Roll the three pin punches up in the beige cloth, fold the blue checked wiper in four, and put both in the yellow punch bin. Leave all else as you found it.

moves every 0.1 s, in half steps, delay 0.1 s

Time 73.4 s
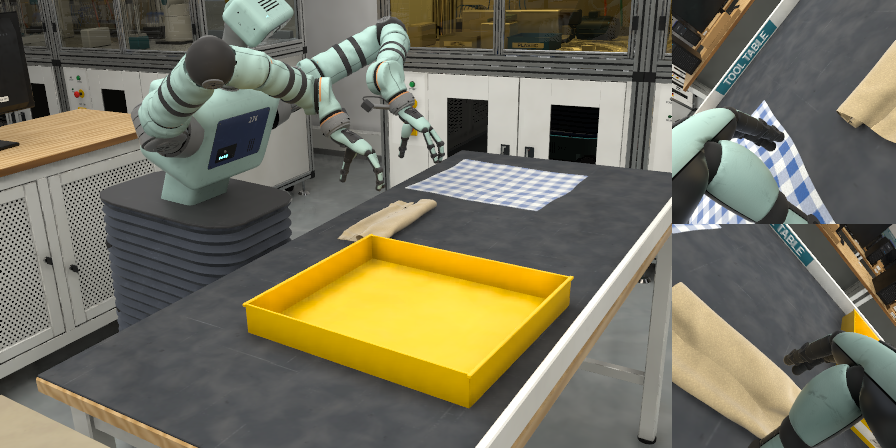C520 R507613627501600499577498436081t512489603i518590604m504590605e438542593 L543612670501600499424502565081t512510603i518411604m504410605e532550758

hold
R498498500
hold
L496496500
hold
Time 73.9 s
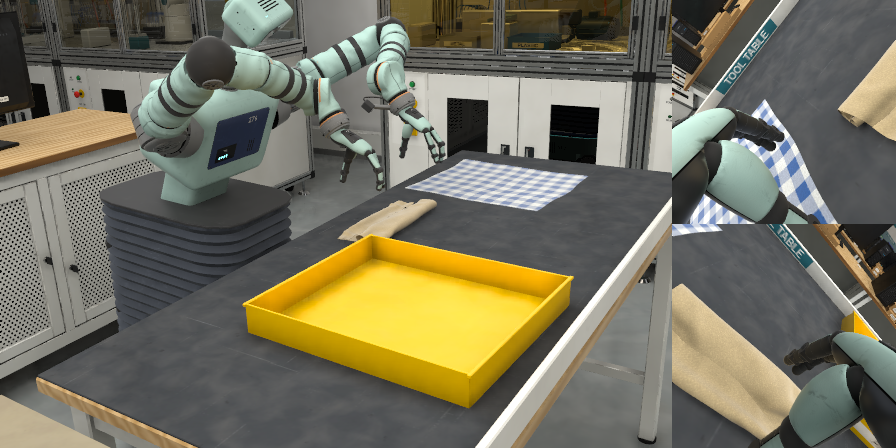C520 R507613627501600499577498436081t512489603i518590604m504590605e439542593 L543613670502600499423502564081t512510603i518411604m504410605e532550758

L496496500
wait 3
B500501500
B503506500
B508514500
L504500502498500500500 B513524500
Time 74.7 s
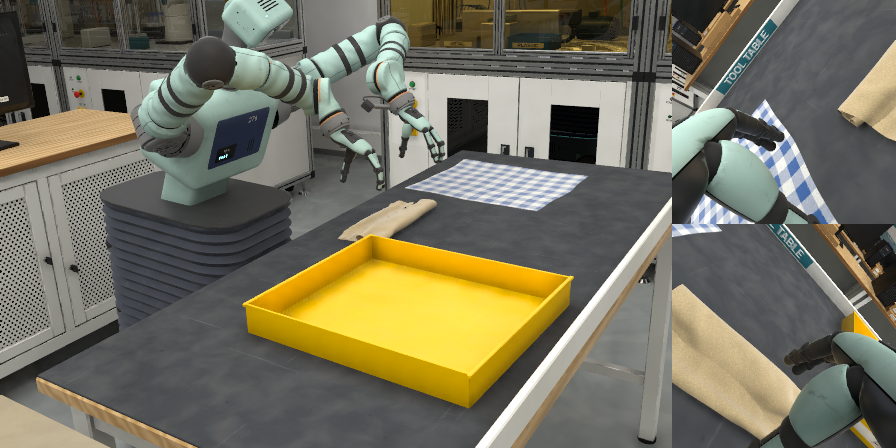C520 R507613627502600499577498436081t512489603i518590604m504590605e440542593 L543612670502600499423502564081t512510603i518411604m504410605e533550758

L506502504 B518534500
B523543499
B526549499
B528554500
B530556500
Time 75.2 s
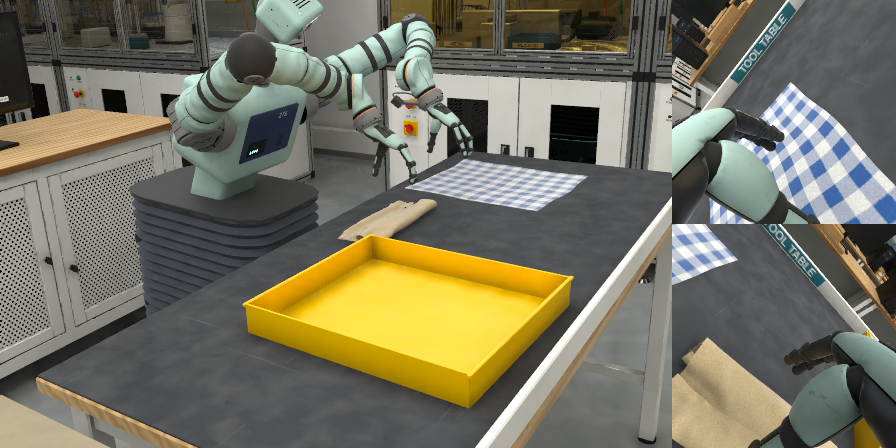C520 R528613637501600499577498436081t512489603i518590604m504590605e459542603 L563613680502600499424502564081t512510603i518411604m504410605e553550768

L498496502 B531557500
B530556500
B528553499
B526548499
B522541500
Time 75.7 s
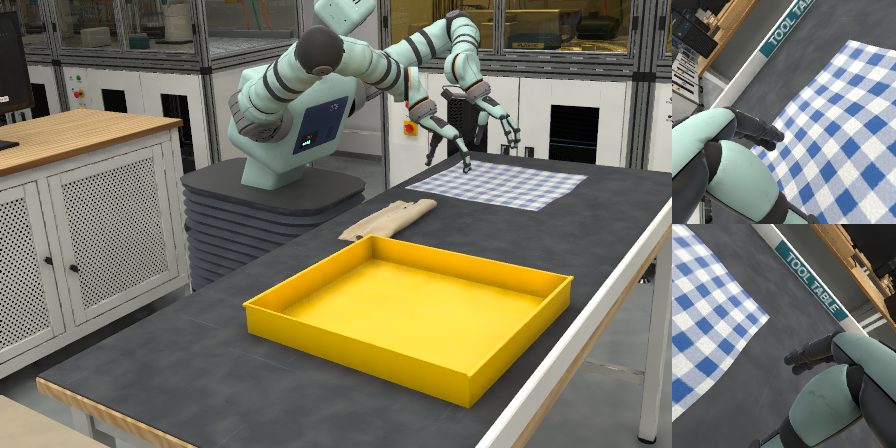C520 R559613653501600499577498436081t512489603i518590604m504590605e490542619 L595613695502600498424502565081t512510603i518411604m504410605e584550783

B517533500
B512523500
B507513500
hold
hold
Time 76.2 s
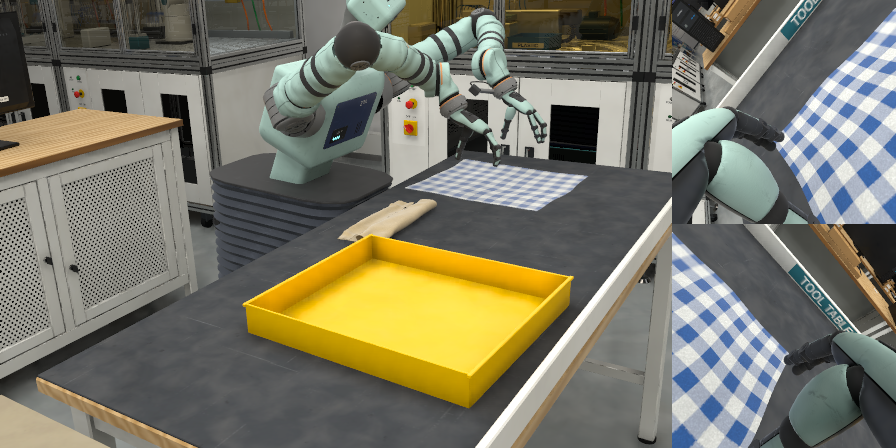C520 R575613661501600498577498436081t512489603i518590604m504590605e505542627 L611613703502600498424502565081t512510603i518411604m504410605e600550791

hold
hold
hold
hold
hold
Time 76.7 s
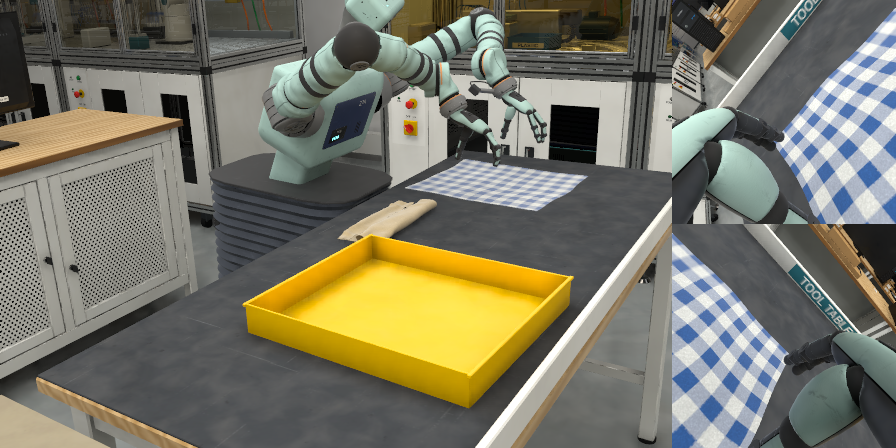C520 R575613661501600499577498436081t512489603i518590604m504590605e506542627 L610613703502600499424502565081t512510603i518411604m504410605e600550791

hold
hold
hold
hold
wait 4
R496524504 L496526504
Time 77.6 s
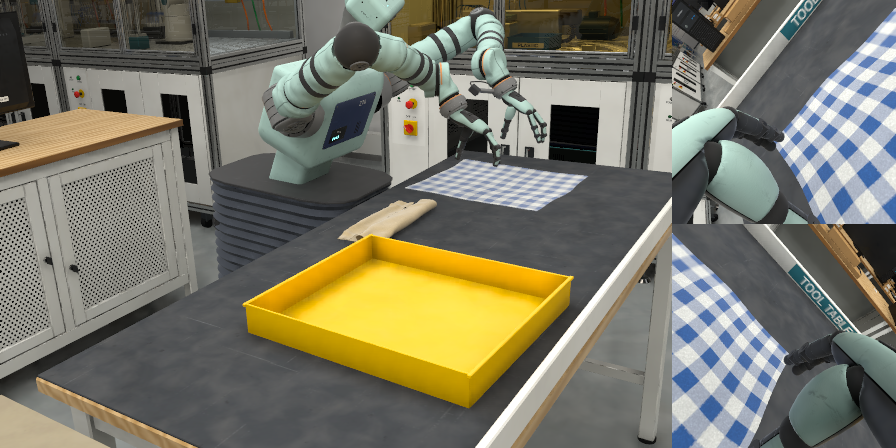C520 R574613661501600499577498436081t512489603i518590604m504590605e506542627 L610612703502600499424502565081t512510603i518411604m504410605e600550791

R496554508 L496556508
R498572508 L496572508
R498574506 L496574508500498500500
R496558504 L496558504
R496534502 L496536502500500500500
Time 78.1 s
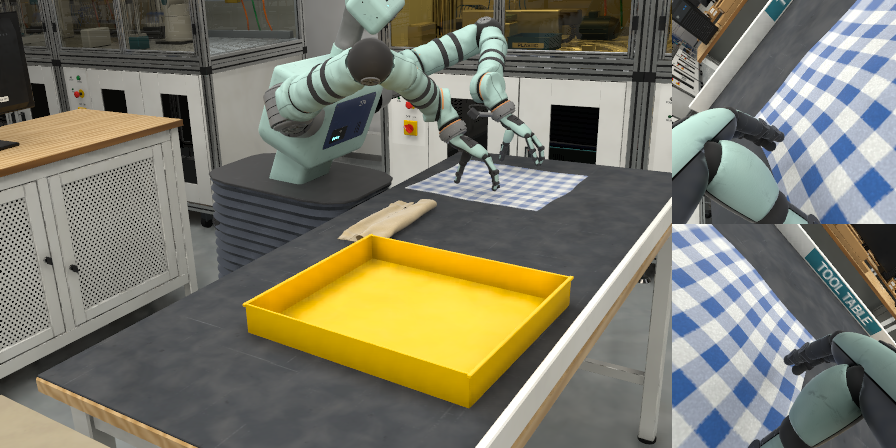C520 R574629662501600499577498436081t512489603i518590604m504590605e512550627 L610629705502600499423502564081t512510603i518411604m504410605e603557789

R496514500 L496514500
R496502500
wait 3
Rt500509501i500496501m500496500 Lt500492501i500506501m500504500
Rt500510501i500495501m500495500 Lt500491501i500507501m500505500
Ri500495501 Lt500492501i500506501m500505500
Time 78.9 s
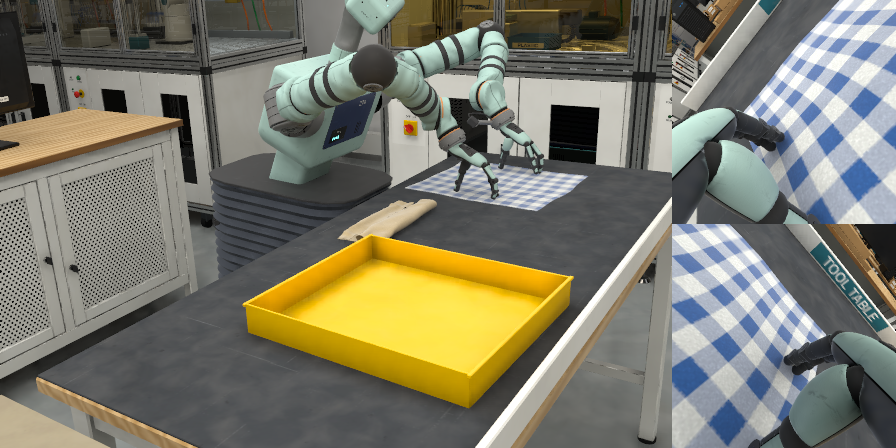C520 R574633662501600499577498436081t512491603i518589604m504589605e514553627 L610633705502600499423502564081t513509604i518413605m504411605e605559788

Rt500508501i500494500m500495500 Lt500494500i500505500m500505500
Rt500507500i500494500m500495500 Lt500494500i500504500m500505500
Rt500507500i500495500m500495500 Li500504500m500505500
Rt500507500i500495500m500495500 Lt500494500i500504500m500505500
Rt500508500i500495500m500495500 Lt500493500i500504500m500505500
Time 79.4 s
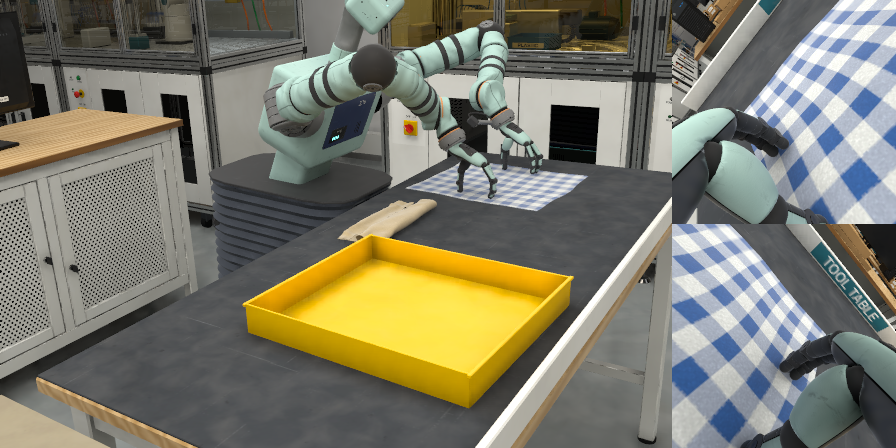C520 R574633662501600499577498436067t512501604i518579605m504582605e514553627 L610632705502600499423502564065t513499604i518422606m504419605e605559788

Rt500508500i500495500m500495500 Li500504500m500505500
Ri500495500m500495500 L498498500t500494500i500504500m500505500
Rt500507500i500495500m500495500 Lt500494500i500504500m500505500
Ri500495500m500495500 Li500504500m500505500
Rt500506500i500495500m500495500 Lt500495500i500504500m500505500
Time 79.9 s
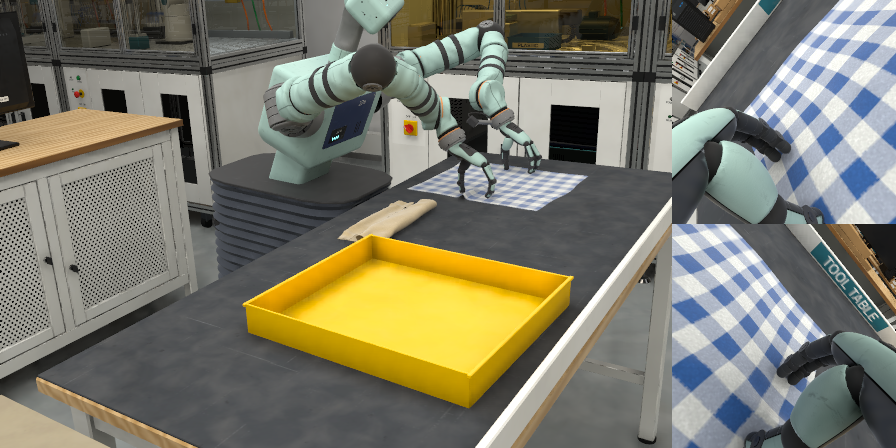C520 R574632662501600499577498436054t512506604i518571605m504575605e514553627 L609632705501600499423502564053t512493604i518428606m504427605e605559788

Ri500495500m500495500 Lt500495500i500505500m500505500
Rt500506500i500495500m500495500 Lt500495500m500505500
Ri500495500m500495500 Lt500495500i500505500m500505500
Rt500506500i500495500m500495500 Li500505500m500505500
Ri500495500m500495500 Lt500495500i500506500m500505500
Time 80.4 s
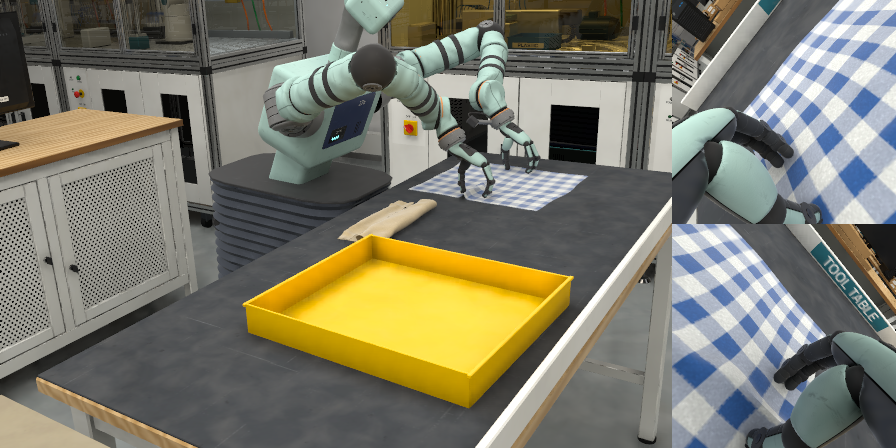C520 R574632662501600499577498436044t512509604i518564605m504568605e514553627 L609632705501600499423502564044t512491604i517434606m504434605e605559788

Ri500495500m500495500 Li500506500m500505500
Rt501506500i500495500m499495500 Lt500495500i500506500m500505500
Ri500495500m499495500 Lt501494500i500506500m500505500
Ri500495500m500495500 Li500506500m499505500
Rt500506500i500495500m500495500 Lt500494500i500506500m499505500
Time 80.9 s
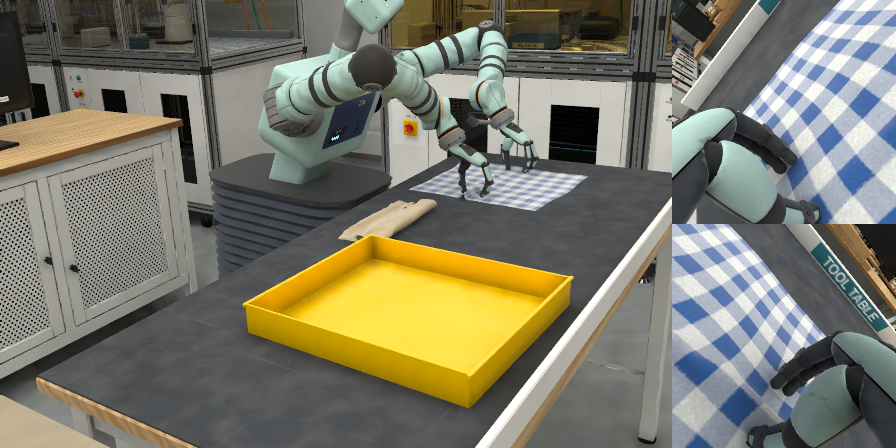C520 R574632662501600499577498436035t512511604i518556605m503561605e514553627 L609632705501600499423502564034t512489604i517443606m504442605e605559788

Ri500495500m500495500 Lt500494500i500506500m500505500
Rt500506500i500495500m500494500 Lt500494500i500507500m500505500
Rt500507500i500494500m500494500 Lt500493500i500507499m500505500
Ri500494500m500494500 Lt500493500i500508499m500505500
Rt501502500i500494500m500494500 Lt500493500i500508499m500505500
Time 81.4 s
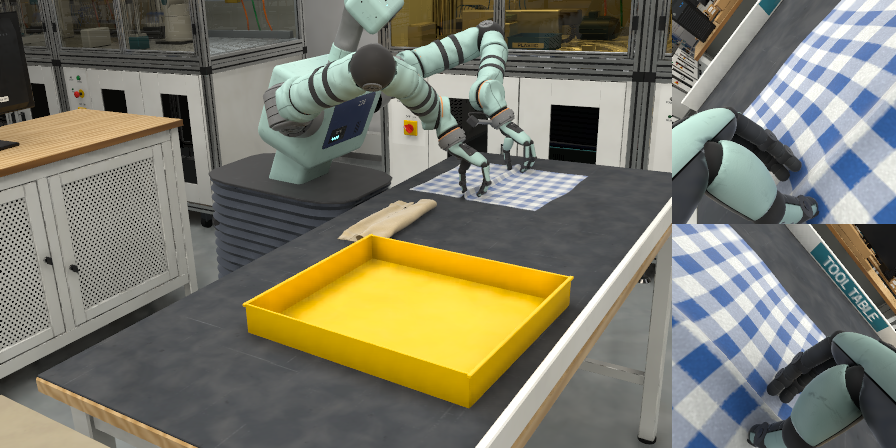C520 R574632662501600499577498436026t512512605i518549606m503553606e514553627 L610632705502600499423502564022t512485605i518451606m503449605e605559788

Ri500493500m500494500 Lt500492500i500506500m500505500
Ri500493499m500494500 Lt501496500i500506499m500505500
Ri500493498m500494500 Lt501496499m500506500
Rt500505500i500497499m500497499 L500500500i500503499m500506500
Rt501515498i499494497m500495497 Lt501492499i501500500
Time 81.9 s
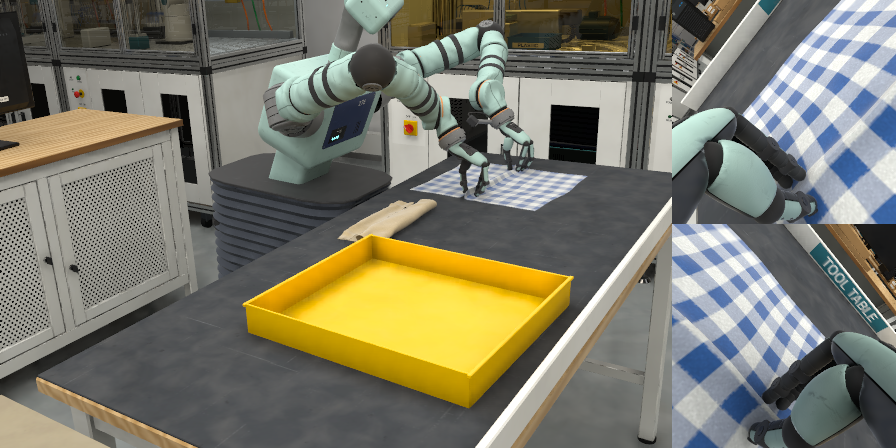C520 R574632662502600499577498436017t513513605i518540605m503546606e514553627 L609632705501600499423502564012t512484605i518461604m503457606e605559788

Rt501524494i498488494m501491495 Lt501482497i499505498m500502498
Rt502529491i498485492m501490495 Lt502474493i498511495m501505496
Rm501492497 Lt503471489i498514492m501507495
Rt502522492 Lt502475490i498514492
Rt502523492m500495498 Lt502475490
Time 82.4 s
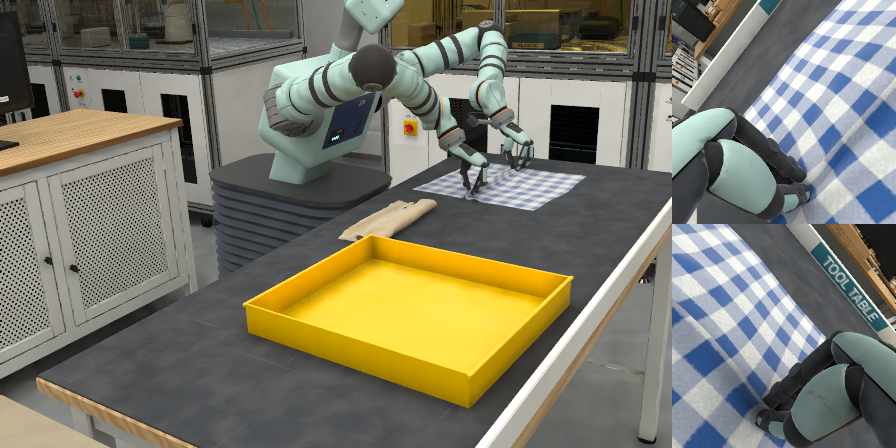C520 R574633662501600499577498436000t513524604i517535603m504538603e514553627 L610632705502600499423502564000t513475604i518462604m504462604e605559788

Rm499494498
Ri498488493
Rt502524491
Rm499494497 Lm500506497
hold
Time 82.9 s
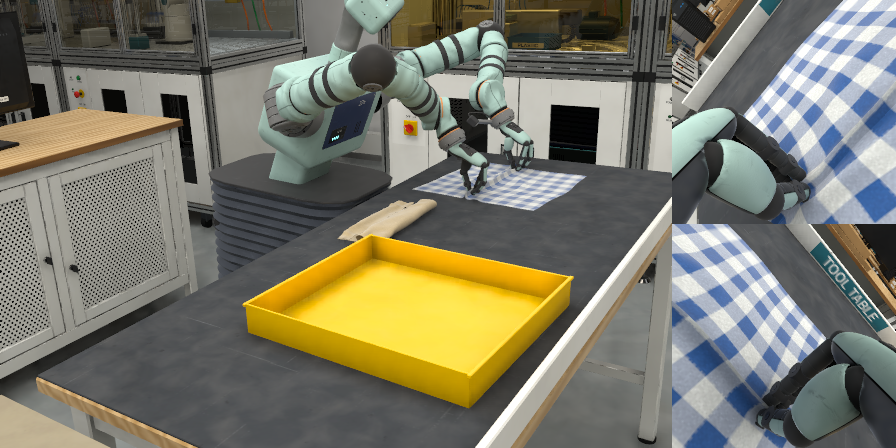C520 R574633662501600499577498436000t513524604i517535603m506537604e514553627 L610632705502600499423502564000t513474604i518462604m504462604e604559788

R498494500 L498496500
R498482500t502525491m501493497 L498484500
R498468500 L498468500i498516492
R496450502 L496450500e490474506
R496446502 L496448500
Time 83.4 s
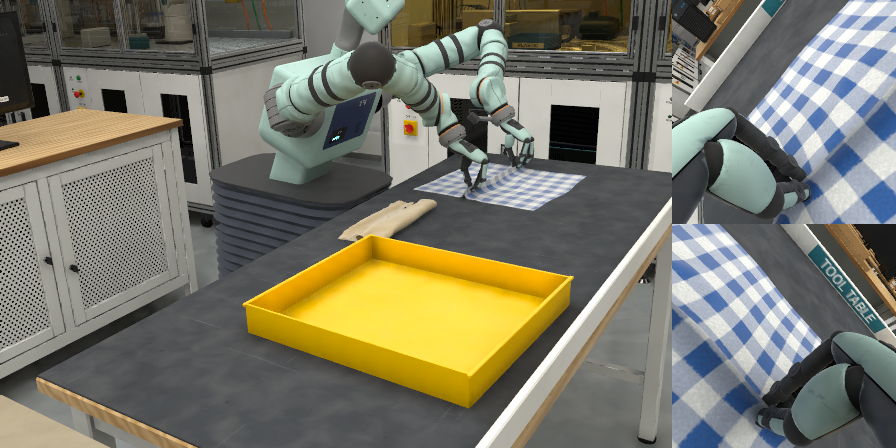C520 R574629662501600499577498436000t513525604i517536603m504536605e513551627 L610629705502600499423502564000t513473604i517462604m504462604e604558789

R498466500m500494496 L496468500t502475490m500507497
L498488500i498515492
hold
Lm500506496
Lt502474490
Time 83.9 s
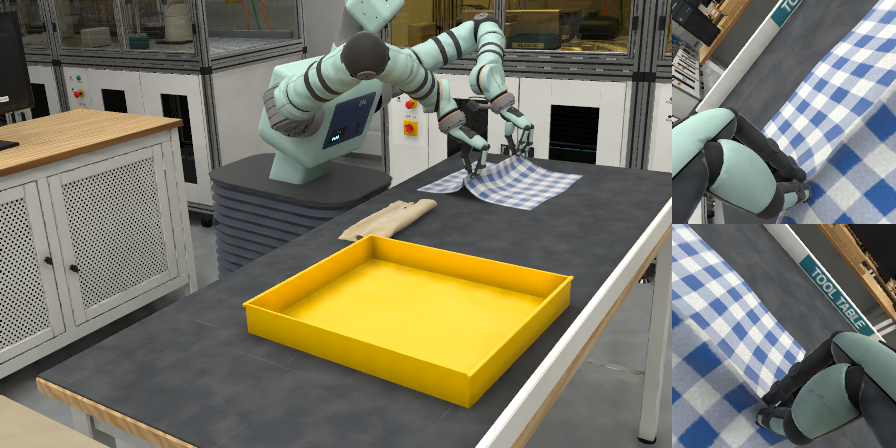C520 R574622662501600499577498436000t513525604i518536603m503536604e510547627 L610622705502600499423502564000t513474604i517462604m505463605e602554791

hold
hold
Lm501507496
R496494502 L496494502t502474489
R486472510 L488472510m501507496
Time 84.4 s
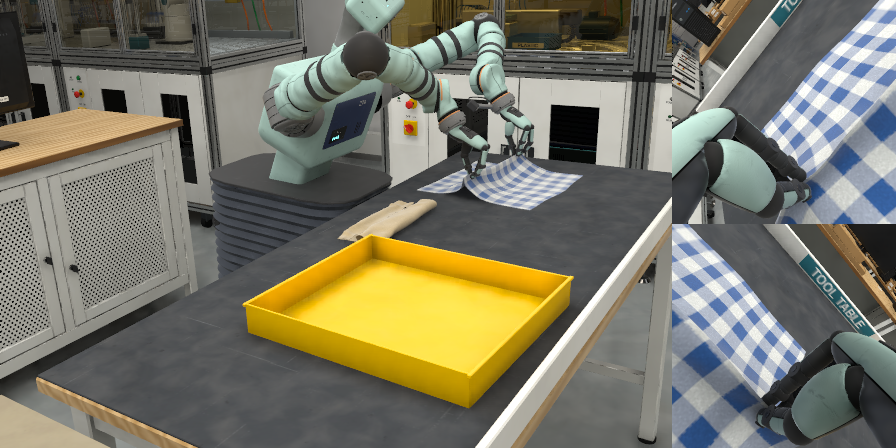C520 R574622662501600499577498436000t513525604i518536603m503536604e510547627 L610622705502600499423502564000t513473604i518462604m504463605e602554791

R476446518 L476446518
R468426526502500500500 L466424524502500502500
R462414532 L462412528
R462410532500500502500 L460410530
R464412530 L462412528
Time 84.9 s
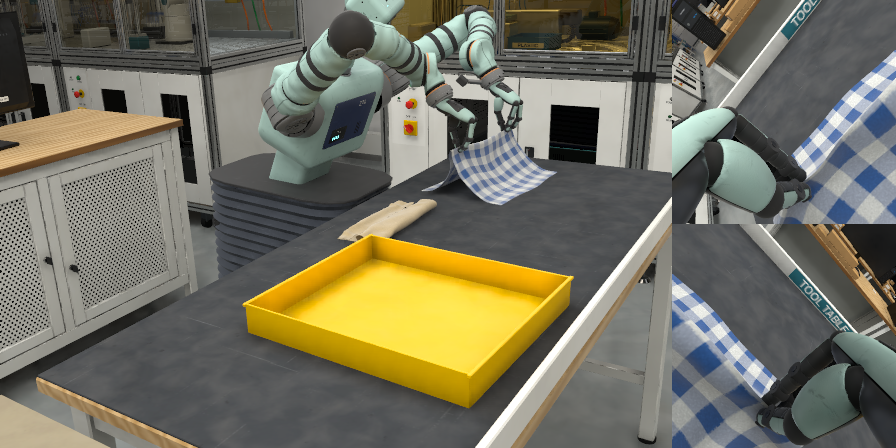C520 R567605668502600499577498436000t513525604i518536603m503536604e504537629 L602605711501600499423501564000t513473604i518462604m504463605e597549798

R476424520504500504500e472474506 L476424518504500504500
R490442508506500506500e486498492 L490442506506500506500
R512482488506500508500e506520486 L510480486506500506500e508498480
R530516472504500508500e520534482 L530514472506500506500
R540534464506502508500 L542534464506500508500
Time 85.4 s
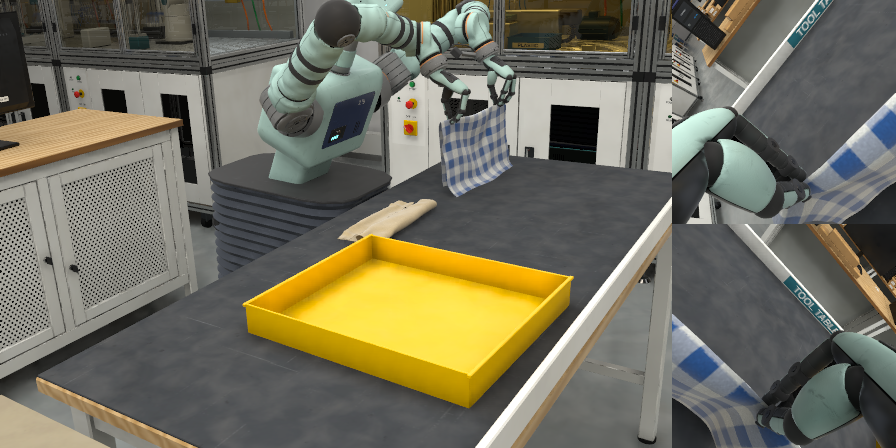C520 R565593670497600503577504436000t513525604i518536603m503536604e498531630 L600593712497600503423496564000t513473604i518462604m504463605e594545801

R542538462508502508500 L542538462506500508500
R542544462508500508500 L542544462508500508500
R544552460510498508500 L544550462510500510500
R546556458510500510500 L546556460510500510500
R546554458510500510500 L546556460508500510500
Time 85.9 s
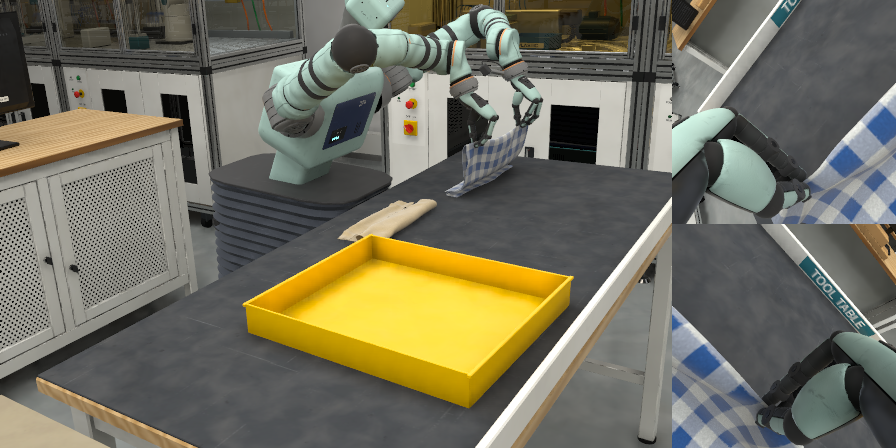C520 R577606660487599511576517437000t514525604i518536603m503536604e505543625 L613605702487598511424483563000t513473604i518462604m504463605e600548788

R544552462510500510500 L544552462508500510500
R540548464510500510500 L540546464508500510500
R536544466508500510500 L538542466508500510500
R534540470508500508500 L536540468508500510500
R534536472508500508500 L534538472508500510500
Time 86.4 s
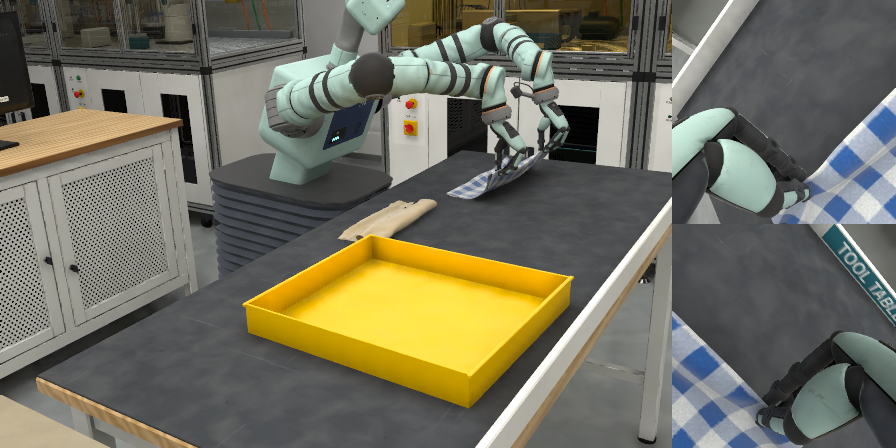C520 R589620650476595520573531439000t514525604i518536603m503536604e513557624 L624619692476595520427469561000t513473604i518462604m504463605e605556772

R532534472510500510500 L532534472508500508500
R530532472508500508500 L530532472508500508500
R526528476506500506500 L526530476508500508500
R516516488504500504500 L514516486
hold
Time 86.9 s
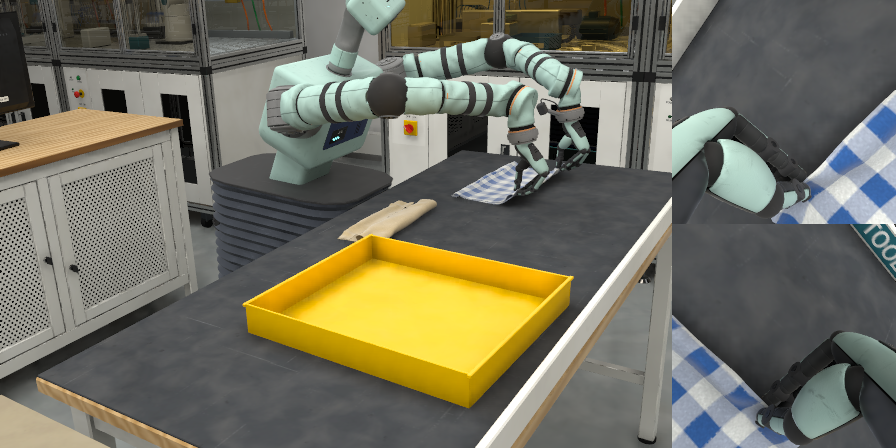C520 R597629643468591527569542442000t514525604i518536603m503536604e521568628 L633629685467590528431457558000t513473604i518462604m504463605e606565757

R496496502 L498496502
hold
hold
hold
hold
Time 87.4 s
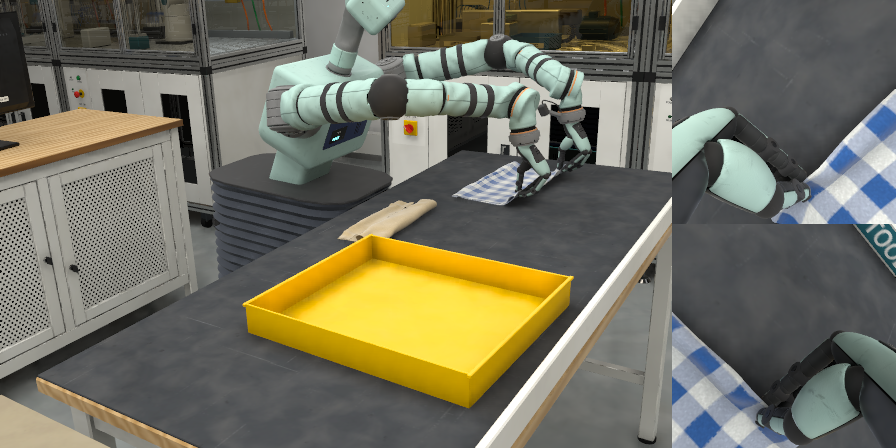C520 R598629643468591527569542442000t514525604i518536603m503536604e522568628 L633629685468591527431458558000t513473604i518462604m504463605e606565756

L498498502
hold
hold
L498496500
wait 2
R498496500i498487493 Lt502474490
R500494498t501514496i500499499m500504500 L500494500t501485495i499503498m499496499
R500494498t499493500i501524504m499524503 L502494498t500508501i501479504m499475503
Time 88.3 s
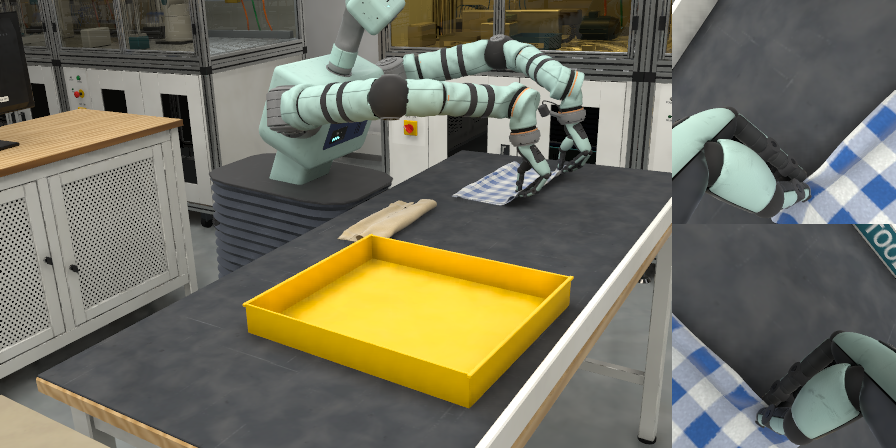C520 R598629643468591527569542442000t514525604i517537604m503536604e522568628 L633629685468591527431458558000t513473604i518462604m504462605e606565756

R502494496t499478501i501535503m500538502 L502494496t500524500i500463501m499463500
R506494494t499473501i500536501m500534500 L504494494t500529500i500467500
R508494492t500480500i499523498m502520498 L508494492t500521499i500478498m501483498
R512494488t500491499m501509498 L512494488t500509499m501492499
R516494486 L516494486
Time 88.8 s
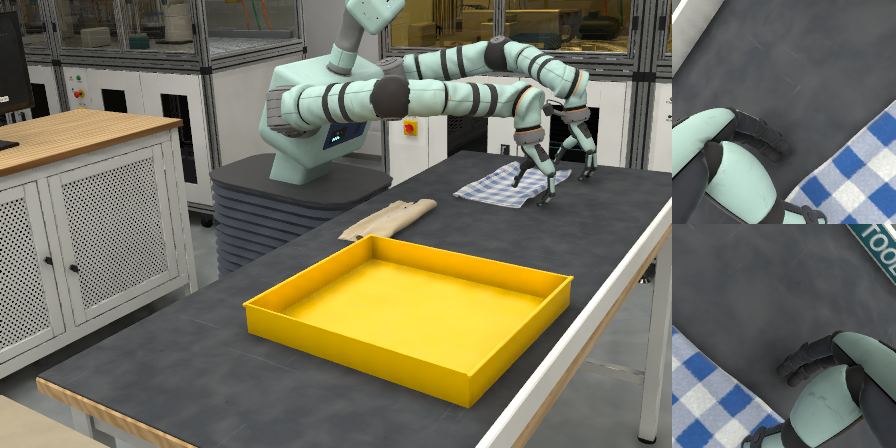C520 R600628641468591527569542442060t513503605i518575606m503575606e523569630 L635628683468591527431458558060t513497604i518425606m503425605e606566754

R518492482t500499500 L518492484m500498500
R518488482 L518488482
R516480484 L516480484
R510472490 L512474488
R500458498500494496500 L506480494
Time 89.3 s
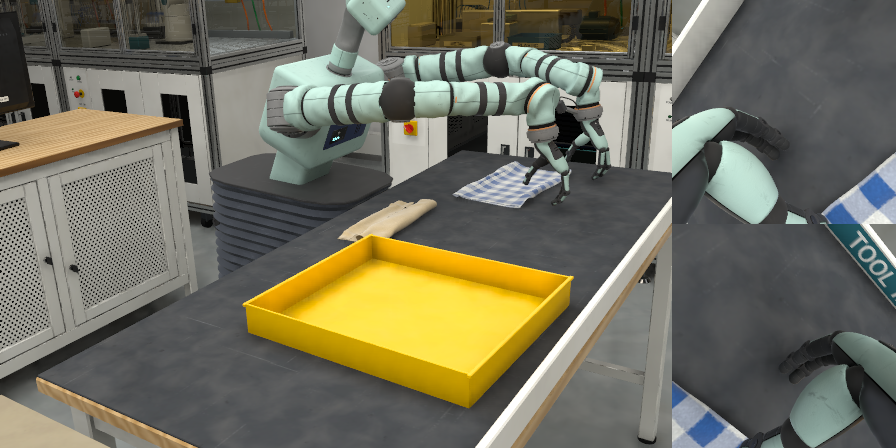C520 R606625636468591527569542442064t513501605i518578605m503578605e528571634 L641626678467590527431457558063t513499604i518423606m504423605e604569746

R488450506500486494500 L498486498
R480462514500476492500 L488472496498506498500
R474478518500468490500 L480456492496516498500e492480494
R472490518502466488500 L468462484492526500500e496488496
R472494518502464488500 L458478478490532500500
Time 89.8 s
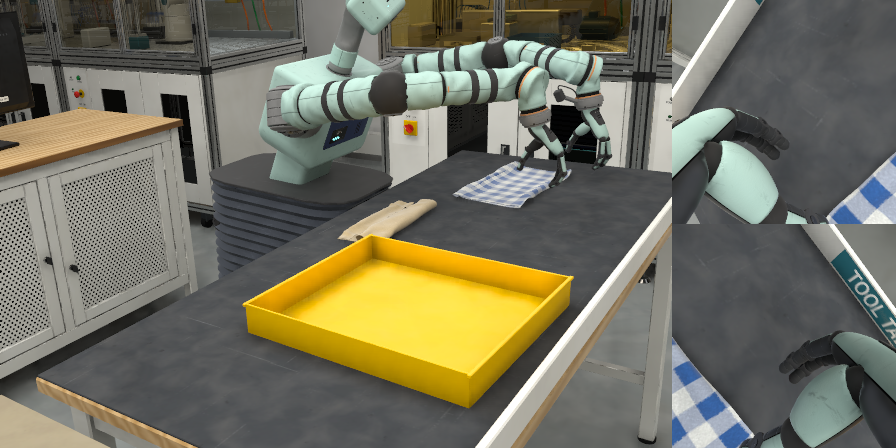C520 R602617638469593521583537457064t513501605i518578605m503578605e522567629 L639618676471591528435460565063t513499604i518423606m504423605e602566745

R472498520502464488500 L456492476490534500500
R472498520502466488500 L458496476488534500500
R472496518502466490500 L456496476488534500500
R472496518502464490500e474512478 L456496476488536500500
R472496520502464488500 L456498476488536500500
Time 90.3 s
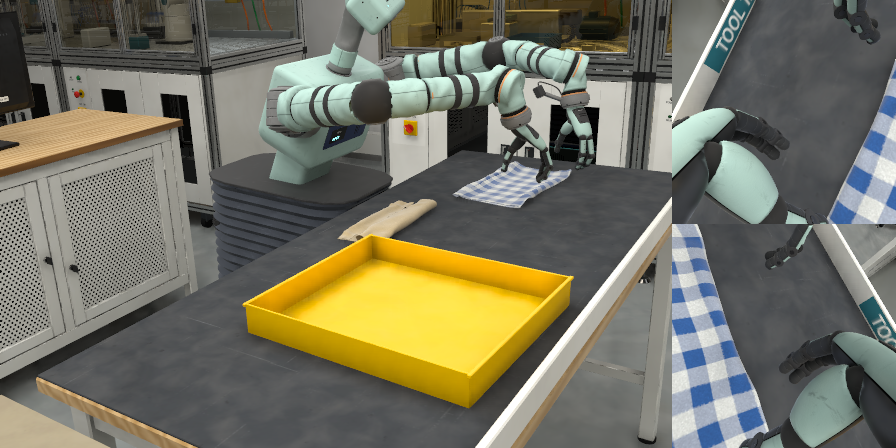C520 R595617643475596512596527488064t513501605i518578605m503578605e513569620 L628617668480594526460468586063t513499604i518423606m504423605e603566747

R472498520502466488500 L456498476490534500500
R472496520502466490500 L456496476490534500500
R472498518502464490500 L456496476488534500500
R472498518502464490500 L458496476488534500500e496514484
R474496520502466488500 L458498476488536500500
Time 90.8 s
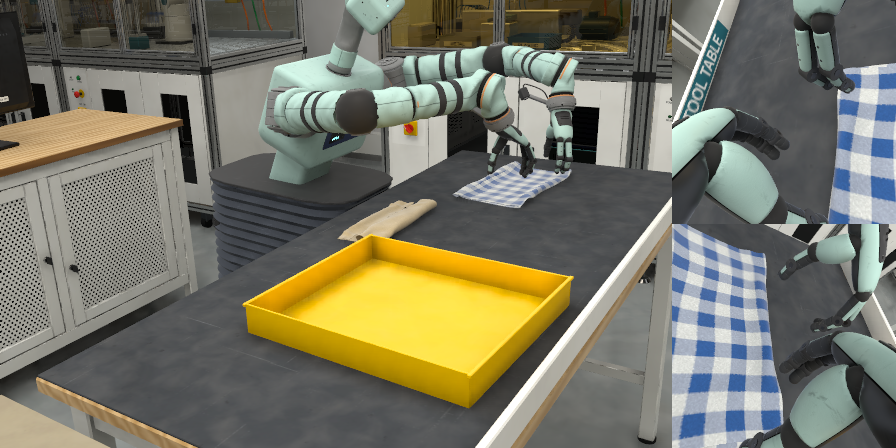C520 R588617648483598506596516521064t513501605i518578605m503578605e505572614 L617617661489597521491477597063t513499604i518423606m504423605e604569746

R474496518500466488500 L456496476488536500500
R472498518500466490500 L458498478490534500500
R472498520502464490500 L458498478490534500500
R474496520502464488500 L458496478488534500500
R474496518502466488500 L458496476488536500500
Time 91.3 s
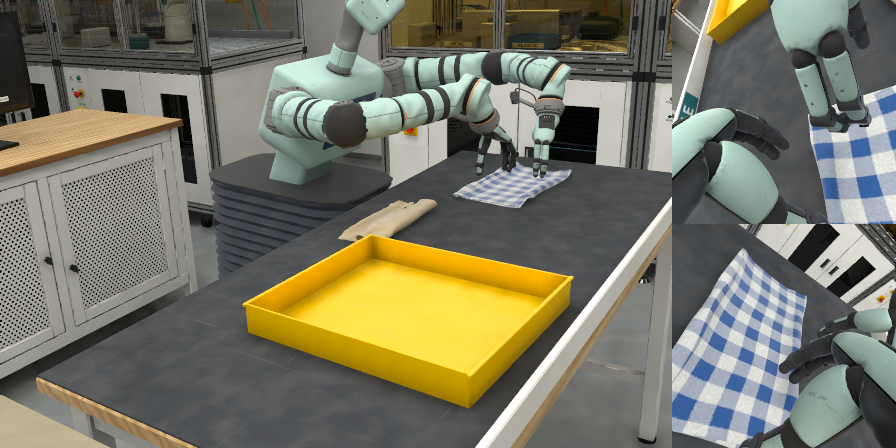C520 R581617653493600502585505552064t513501605i518578605m503578605e499577610 L606617654496599514524487596063t513499604i518423606m504423605e602573742

R472498518502466490500 L458498476488536498500
R472498520502464490500 L458498478488534498500
R474498518500468490500 L458496478488534500500
R484498510500480494500 L458496478490534500500
L462498480490532500500
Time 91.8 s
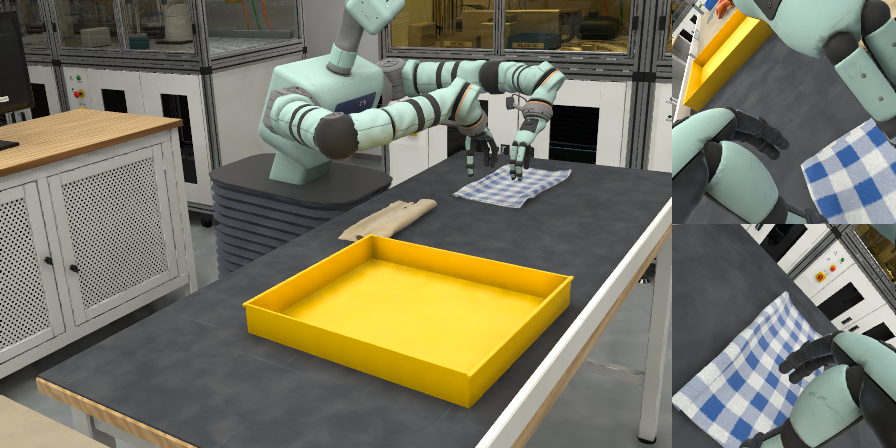C520 R575617657503600502565497576064t513501605i518578605m503578605e494583608 L595617646500600504555497584063t513499604i518423606m504423605e600578735

L476498488494520500500
R500496504
L498496504
hold
R498500502500502500500 L498500504
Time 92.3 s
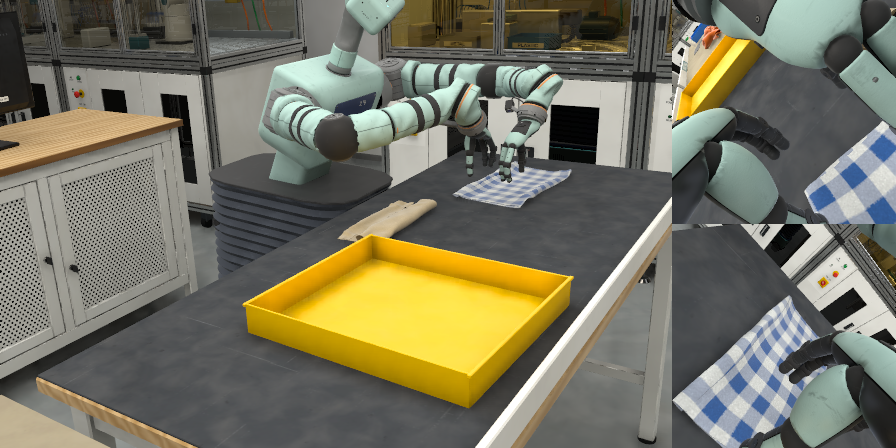C520 R575617657503600503564496577064t513501605i518578605m503578605e494583608 L591617643500600501564499576063t513499604i518423606m504423605e597580731

R494520508500504500500 L494520506500504500500e498510498
R492542514500508500500 L490540508500508500500
R492554512500508500500 L490554508498508500500
R494556508500506500500 L492558506498506500500
R496546506 L494544504
